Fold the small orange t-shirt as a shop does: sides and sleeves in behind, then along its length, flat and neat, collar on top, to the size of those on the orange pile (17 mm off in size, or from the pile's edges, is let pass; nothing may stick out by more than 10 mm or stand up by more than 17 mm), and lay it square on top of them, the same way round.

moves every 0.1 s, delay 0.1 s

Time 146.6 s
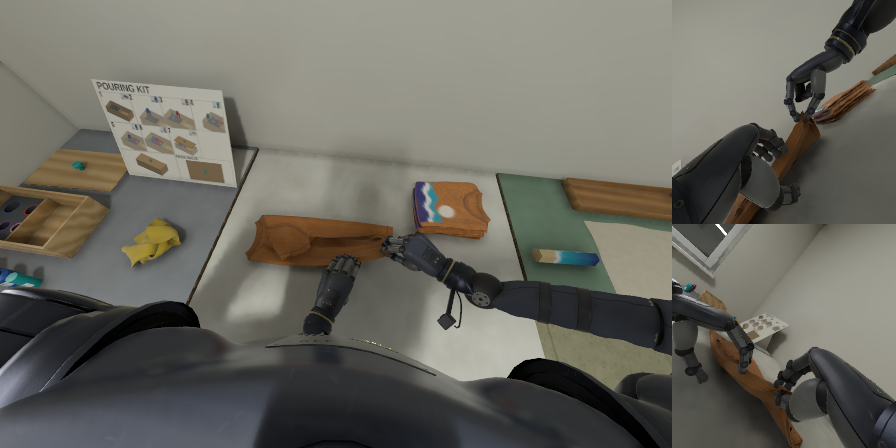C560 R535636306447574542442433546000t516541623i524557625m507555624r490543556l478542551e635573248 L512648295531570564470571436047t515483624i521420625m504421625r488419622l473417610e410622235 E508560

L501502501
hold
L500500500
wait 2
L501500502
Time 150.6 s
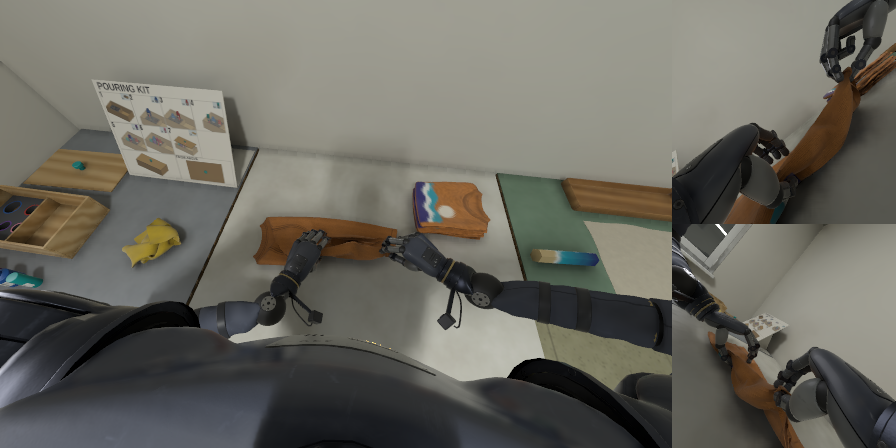C560 R535637306447574542442433546000t516541623i524556625m507555624r490543556l478542551e635573248 L491650314531574560466567434033t516474623i521427625m504423625r487425622l472423609e393611245 E508560

L499502497501498499500t500497500m499500500r500505500l500505500
L499502497501498499500t500490498i500504499m500501499
L499502497501498499500t500498500i500501500m500501500r500504500l500504500
L499501497502498500500t500496499i500503500m500503500r500504500l500504500
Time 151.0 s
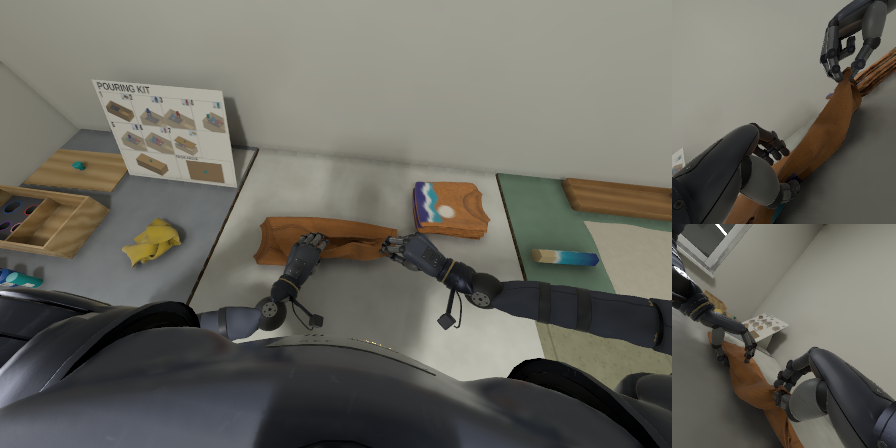C560 R535637306447574542442433546000t516541623i524556625m507555624r490543556l478542551e635573248 L491651313530572563469569435036t515477624i521427625m504424625r487428622l472426609e394612243 E508560

L499501497t500501501r500502500l500502500
L499502496501499499500t500497500i500505500m500505500r500503500l500503500
L499502496501498499500i500505500m500505500e501501500
L499501497501498499500t500496500i500505500m500505500r500504500l500504500
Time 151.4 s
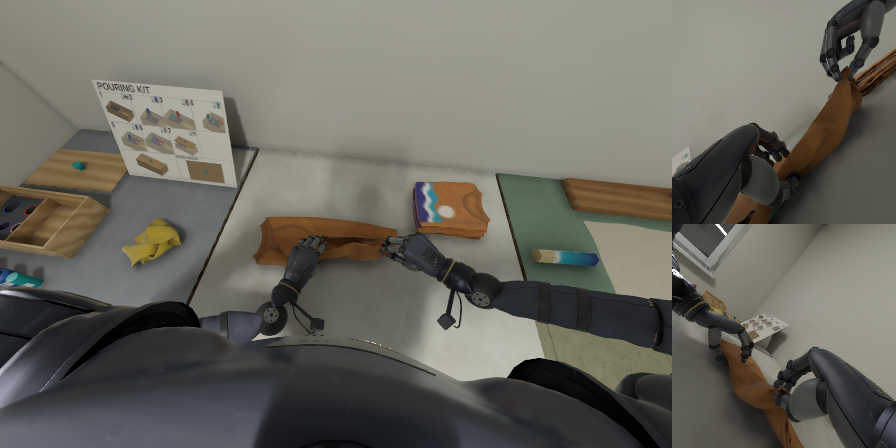C560 R535637306447574542442433546000t516541623i524556625m507555624r490543556l478542551e635573248 L490652311529571565471571436030t515474624i521430625m504427625r487431622l472429609e395612241 E508560

L499501498501498500500i500504500m500505500
L499502497501498500500t500497500i500505500m500505500r500505500l501505500
L499502497t500497500m500505500
L499502497501499500500t500497500i500505500m500505500r500505500l500505500
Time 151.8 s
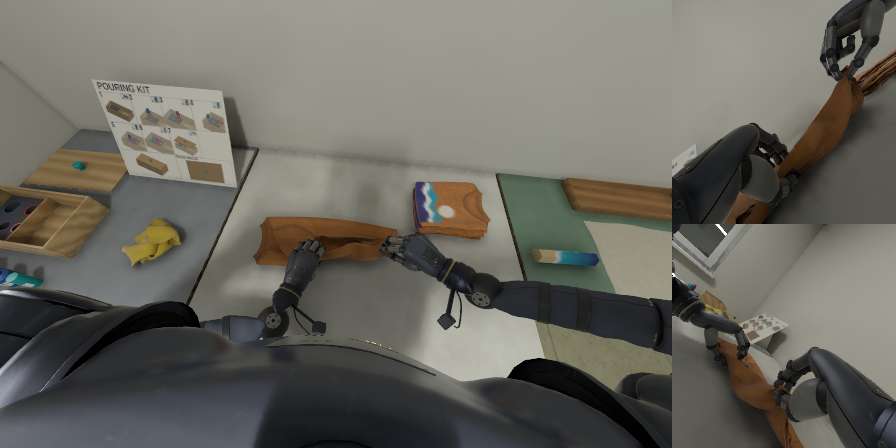C560 R535636306447574542442433546000t516541623i524556625m507555624r490543556l478542551e635573248 L490652310527569567474572436020t515471624i521436625m504434625r487436622l472433609e395613241 E508560

L499502497502498500500t500496500m500505500
L499501497501498499500t499496500i500505500m500505500r500505500l500505500
L499501497501498499500t499496500m500505500r500503500
L500501498501498500500t500496500i500506500m500505500r500506500l500506500
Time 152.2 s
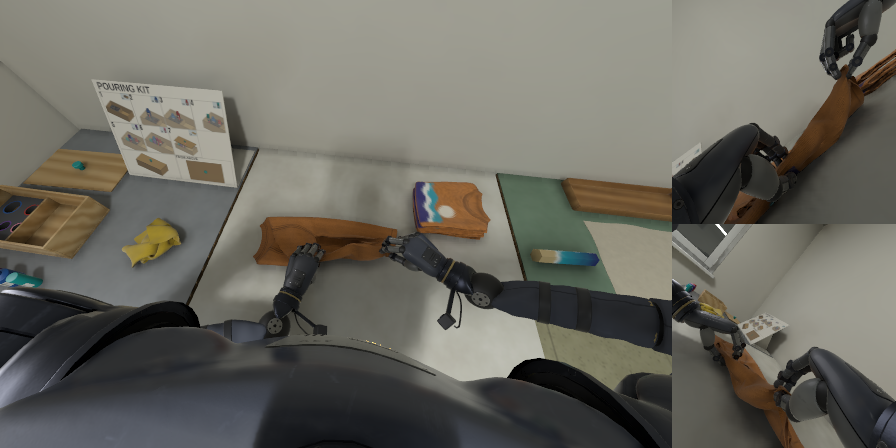C560 R535636306447574542442433546000t516541623i524556625m507555624r490543556l478542551e635573248 L489653309526568568476573437011t515467624i521441626m504440625r487441622l472439609e396613239 E508560

L500502498501498500500t500496500i500506500m500505500r500506500l500505500
L499502497t500496500i500506500m500505500r500506500l500505500
L499501498500499500500t500495500i500507499m500505500r500506500l500506500
Lt500494500i500507498m500506500r500506500l500506500
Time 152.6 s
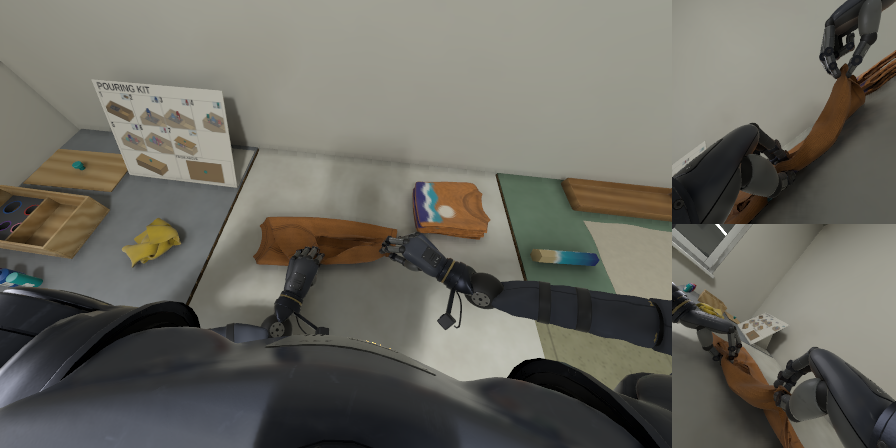C560 R535636306447574542442433546000t516541623i524556625m507555624r490543556l478542551e635573248 L489654307525567570477574437002t515464625i521447626m504446626r487448622l472446609e397614238 E508560

Lt500498499m500506499
Lt500492498m500503499
Lt501485495i499510496m501505497
Lt502478493i498513495m501506497
Lt502477492i498514495
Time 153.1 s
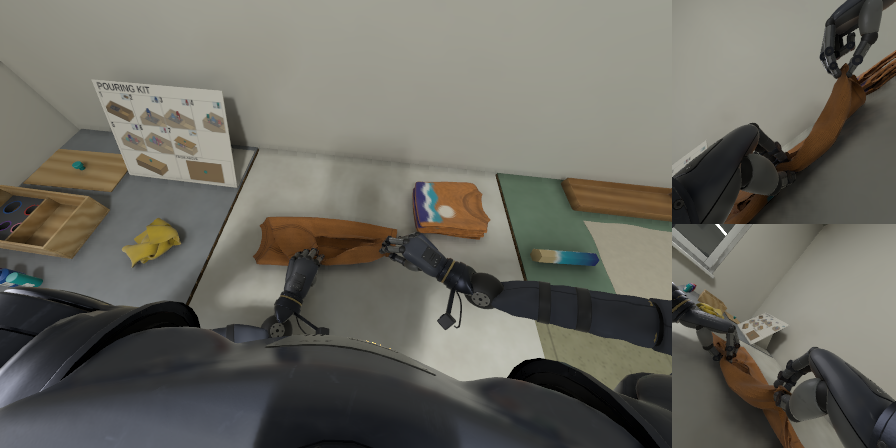C560 R535637306447574542442433546000t516541623i524556625m507555624r490543556l478542551e635573248 L489654308524567570478574437000t515463625i522447626m504448627r487453622l472451609e397614238 E508560

R501500499 L500499499
R502501499 L500498499m501507496
R503502498 L499497498
R504503496 L499495497
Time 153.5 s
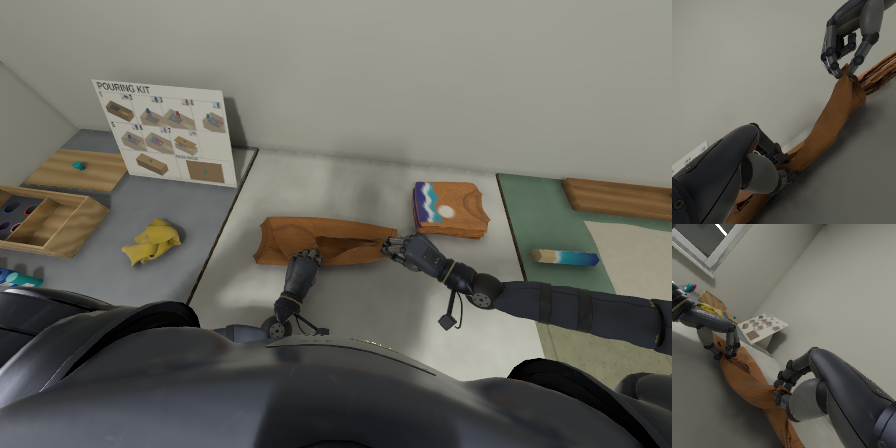C560 R535637306447574542442433546000t516541623i524556625m507555624r490543556l478542551e635573247 L489653307524567570478574437000t515463626i521448626m504448626r487453622l472451609e397614238 E508560

R505503495 L499495497
R505504495 L499496496
R505504495 L499497496
R506503495 L499498495
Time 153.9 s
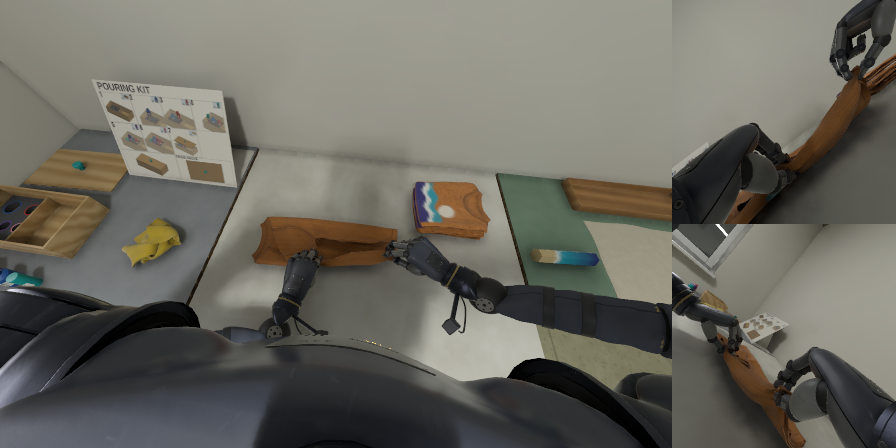C560 R538638304447574542442433546000t516541623i524556625m507555624r490543556l478542551e635573246 L488651306524567570478574437000t515463626i521448626m504448626r487453622l472451609e396613237 E508560

R506503495 L499499495
R505503496 L499500496
R503502497 L499500498
R502502499 L499500499
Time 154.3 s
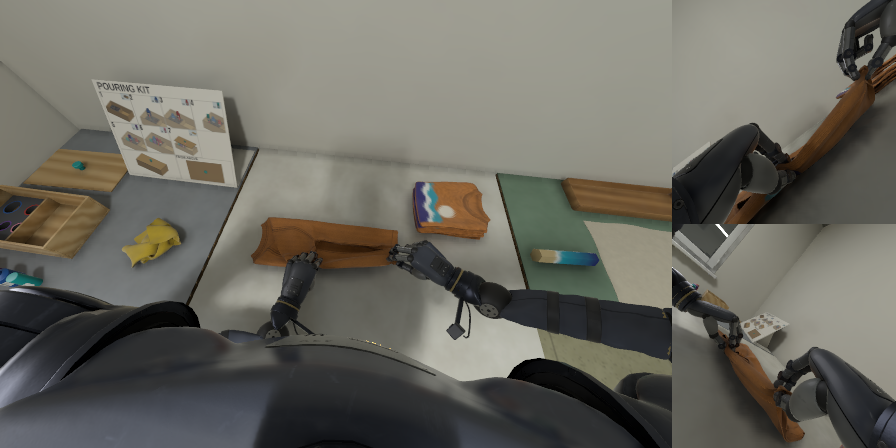C560 R540640302447574542442433546000t516541623i524556625m507555625r490543556l478542551e636572245 L488651304524567570478574437000t515463626i521448626m504448626r487453622l472451609e396613236 E508560

hold
R500500500
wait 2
L500501501t502479493i499512496m500506497r500499500l500499500
L501502501t501486496i500507498m500502498r500496500l500497500
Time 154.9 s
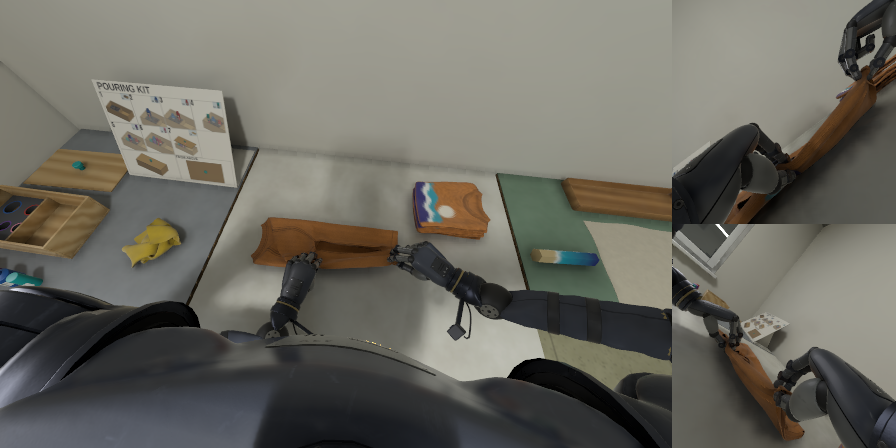C560 R540640302447574542442433546000t516541623i524556625m507555625r490543556l478542551e636572245 L488651304524567570478574437000t515463626i521448626m504448626r487453622l472451609e395612236 E508560

L501501501t500500498i500494500m500493499r500490500l500489500
L501500501t500498499i500498500m500498499r500492500l500494500
L501499499t500508499i499490498m500490499r500488500l500489500
L501498496t500504499i499494498m500497499r500496500l501496500
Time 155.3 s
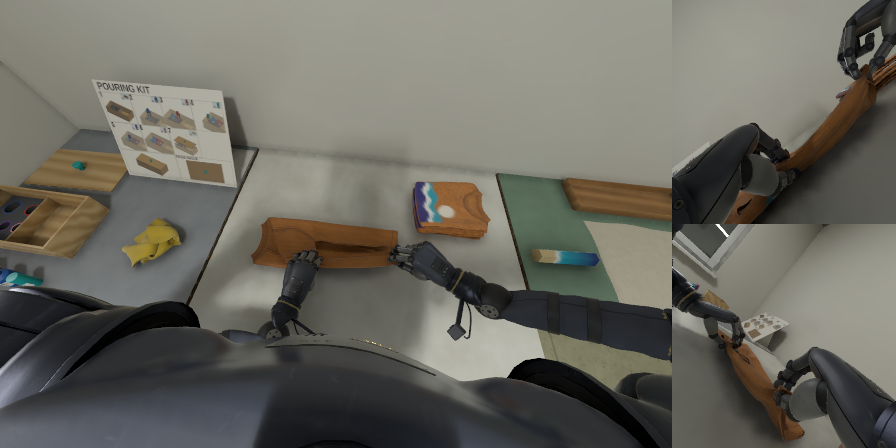C560 R540640302447574542442433546000t516541623i524556625m507555625r490543556l478542551e636571245 L488651304524567570478574437003t515462625i521444626m504444626r487445622l472443609e396613236 E508560

L501497492t500511499i499487498m500490500r500491500l500492500
L501497490t500503500i500497500m500497500r500496500l500496500
L501498489500499500500t500509501i501492501m500491501r500490500l500489500
L502498488t500505501i501497501m500495500l500493500
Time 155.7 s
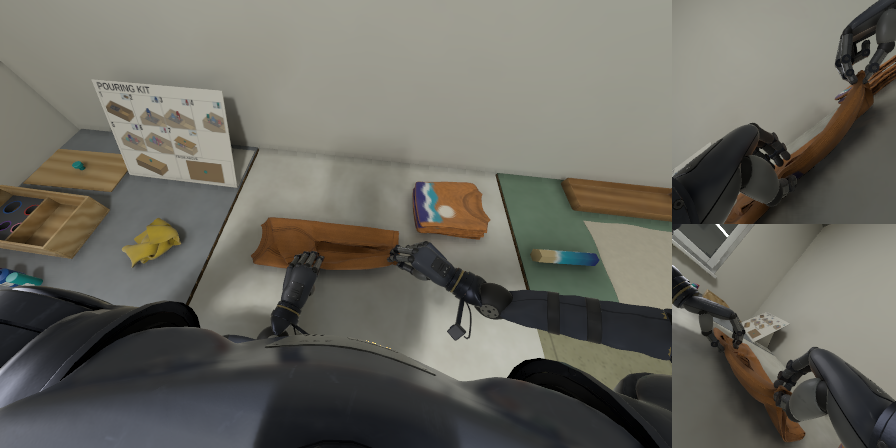C560 R540640302447574542442433546000t516541623i524556625m507555625r490543556l478542551e636571245 L489650301524567570478574437021t515471624i521434625m504436625r487436622l472435609e396613234 E508560

L504497489500498499500t500508500i500493500m500492500r500491500l500491500
L507497492500498498500t500502500i500498500m500498500r500498500l500498500
L512497492499498497500t500507500i500493500m500493500r500494500l500493500
L517497492499497496500t500503500i500497500m500497500r500497500l500497500
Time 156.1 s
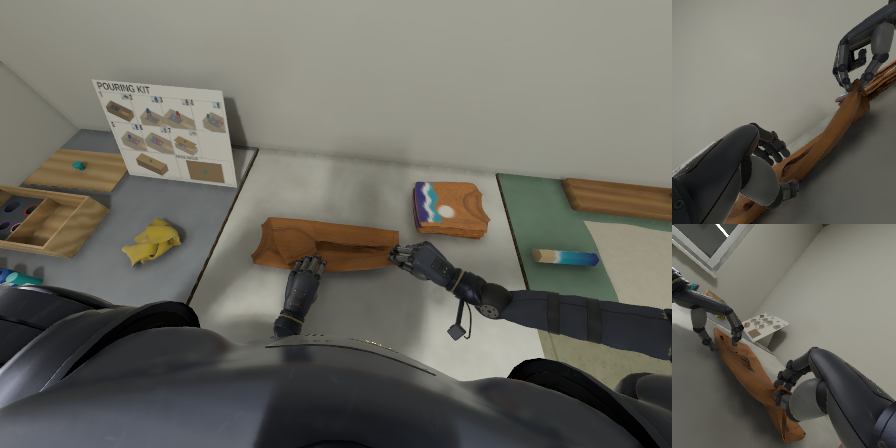C560 R540640302447574542442433546000t516541623i524556625m507555625r490543556l478542551e636571245 L491649297524567571481575436034t515478625i521429625m504429625r487428622l472427610e398614231 E508560

L520496494499496496500t500507500i500494500m500493500r500493500l500493500
L521496496498496495500t500502500i500498500m500498500r500498500l500498500
L522497498498496495500t500505500i500495500m500496500r500496500l501495500
L524498499499496495500i500497500
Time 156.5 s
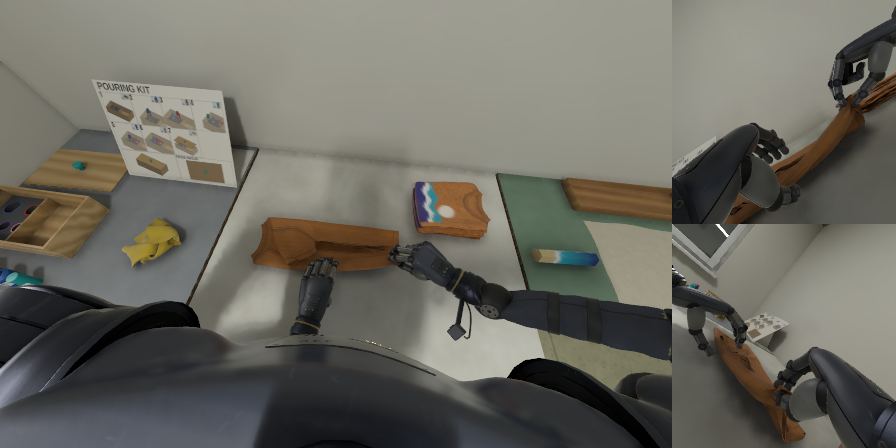C560 R540640302447574542442433546000t516541623i524556625m507555625r490543556l478542551e636571245 L500647294524567570490574433045t515483625i521423625m504423625r487423622l472421610e406618227 E508560

L526497499499496495500t500504500i500496500m500497500r500496500l500497500
L526497500499496495500m500497500l500498500
L526498500499497495500
L525498500499497495500
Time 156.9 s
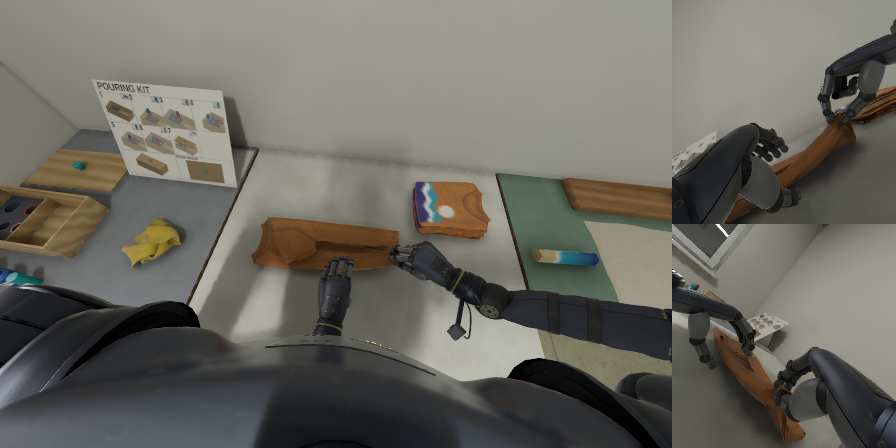C560 R540640302447574542442433546000t516541623i524556625m507555625r490543556l478542551e636571245 L511646294525566571500573432052t514487625i521419625m504420625r487419622l472417610e419624224 E508560

L521499500499497496500
L517499501499497496500
L515499505499497497500
L513500509500497497500
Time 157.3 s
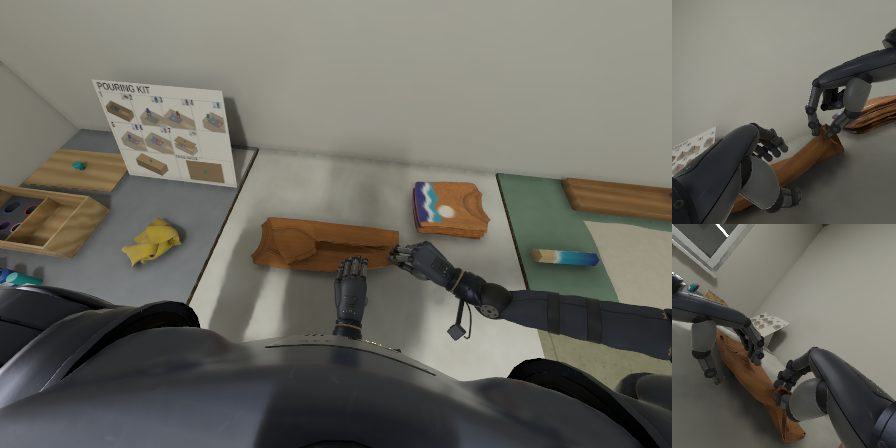C560 R540640302447574542442433546000t516541623i524556625m507555625r490543556l478542551e636571245 L520646295526565572508572431053t514487625i521419625m504419625r487419622l472416610e430627223 E508560

L510500511
L507499510500499499500
L503499506
hold
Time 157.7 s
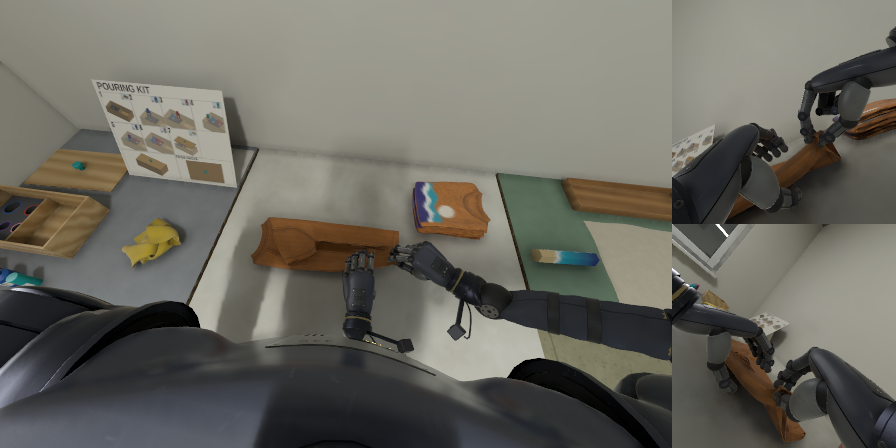C560 R540640302447574542442433546000t516541623i524556625m507555625r490543556l478542551e636571244 L524646299525564572512572432053t514487625i521419625m504419625r487419622l472416610e437628225 E508560

hold
L502502503500500499500t501499500r500502500l500502500
L505504506499500498500t501494500i500503500m500502500r500505500l500505500
L505504507499500497500t500496500m500504500r500503500l500501500
L504503507t500496500i500502500m500501500r500504500l500504499
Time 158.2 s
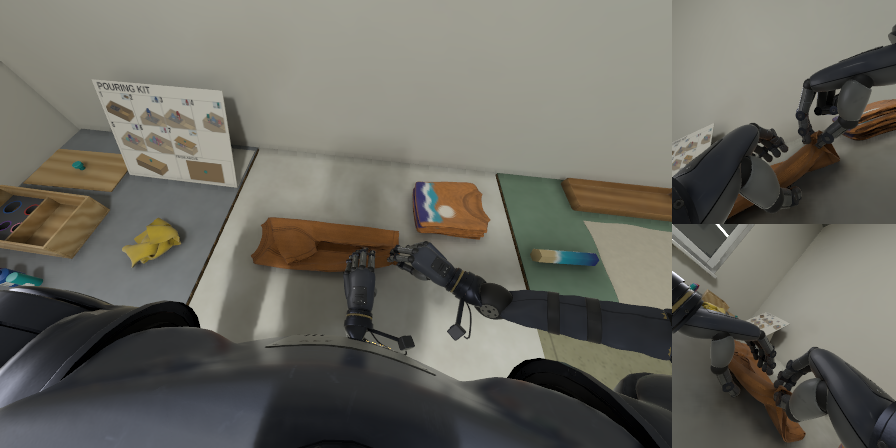C560 R540640302447574542442433546000t516541623i524556625m507555625r490543556l478542551e636571245 L526647300526564572513572431051t515486625i521420625m504419625r487421622l473418610e438628226 E508560

L504502507500500498500t500492499i500505500m500503500r500504500l500504500
L503502507t500496500i500505500m500505500r500506500l500503500
L502502506500501499500t500496500i500505500l500505500
L502502505t500497500i500505500m500505500r500506500
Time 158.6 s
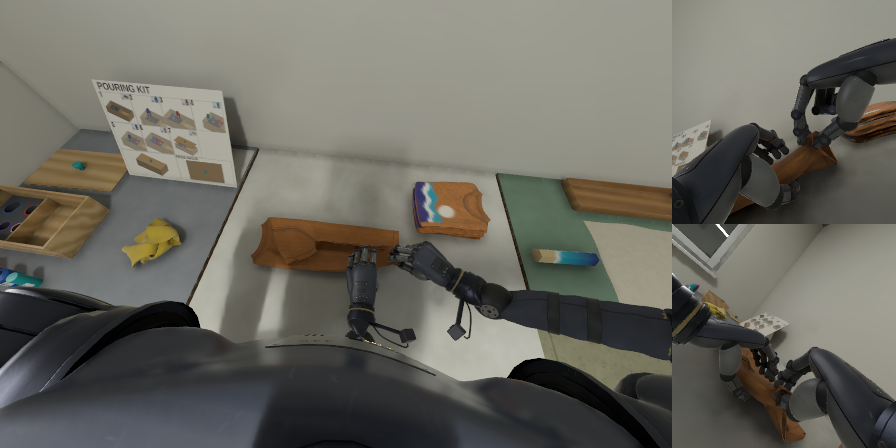C560 R540640302447574542442433546000t516541623i524556625m507555625r490543556l478542551e636571245 L527648304528564572515571431039t515478624i521425625m504423625r487426622l472423609e440629228 E508560

L501502502t500496500i500505500m500505500
L501502499t500496500i500505500m500505500r500506500l500505500
L501501498499500500500t500496500i500505500m500505500l500505500
Lt500496500i500505500m500505500r500505500l500505500
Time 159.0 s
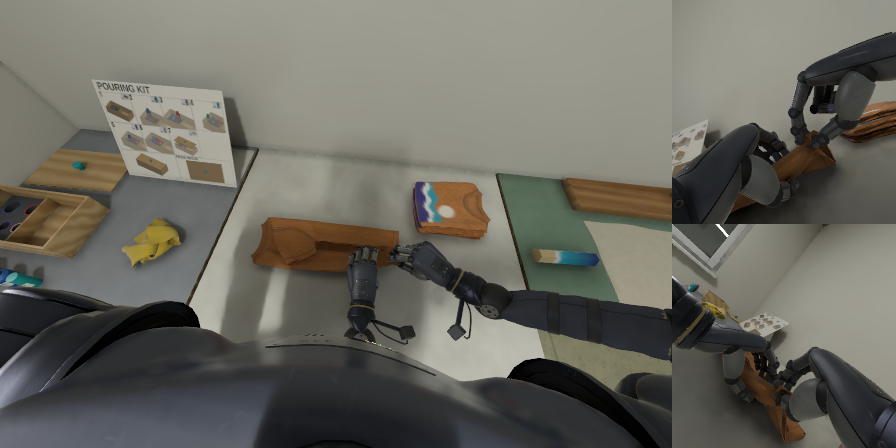C560 R540640302447574542442433546000t516541623i524556625m507555625r490543556l478542551e636571245 L528649305529564571515571431028t515475624i521431625m504430625r487433622l472429609e441629229 E508560

L500500499499500500500t500496500i500505500m500505500l500505500
L500501498t500496500i500505500m500505500r500505500l500505500
L500501498499500500500t500496500i500505500m500506500l500505500
L500500498t500496500i500505500m500506500r500505500l500505500
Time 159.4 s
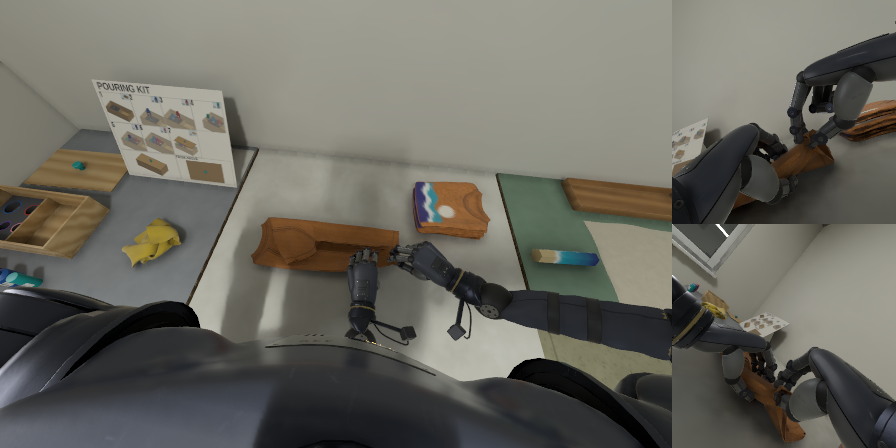C560 R540640302447574542442433546000t516541623i524556625m507555625r490543556l478542551e636571245 L528649304529565571515570430019t515471624i521437625m504436626r487437622l472434609e441629229 E508560

L500500498499500500500t500496500i500505500m500506500l500505500
L501500498t500495500i500505500m500506500r500506500l500505500
L501500498t499495500i500505500m500506500r500506500l500505500
L500500498499501500500t499495500i500506500m500506500r500506499l500505500
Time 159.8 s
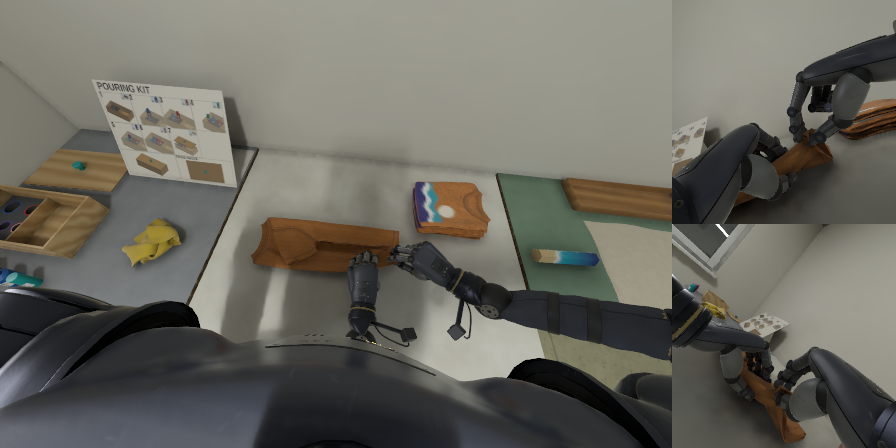C560 R540640302447574542442433546000t516541623i524556625m507555625r490543556l478542551e636571245 L528649303529566570515569429008t516466624i521443626m504443626r487443622l472440609e441629228 E508560

Lt500495500i500506500m500506500r500506499l501506500
L500500500500500500500t500494500i500507499m500506500r500506500l501506500
Lt500492499i500507498m500506499l501506500
L500500500i499506498m500503498
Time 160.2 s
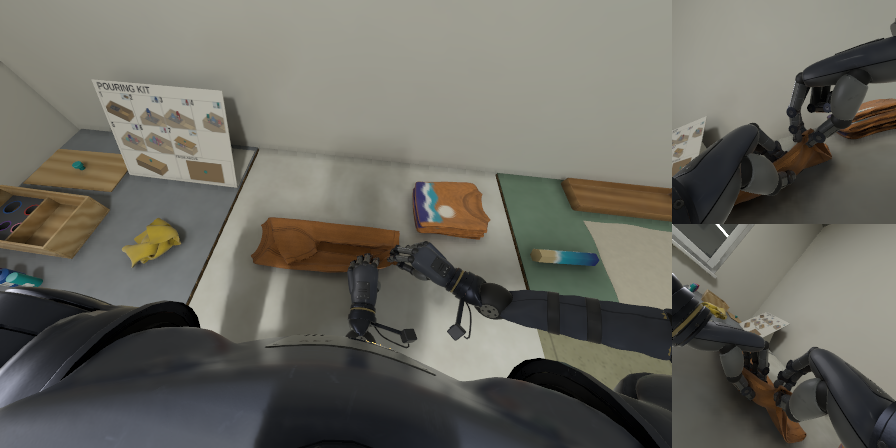C560 R540640302447574542442433546000t516541623i524556625m507555625r490543556l478542551e636571245 L529649303529566569515568428001t515464626i522447626m504449627r487451622l473448609e441629228 E508560

Lt501485495i499510497m501505497
Lt502478492i498513495m501507496
Lt502477491i498515494m501508496
hold
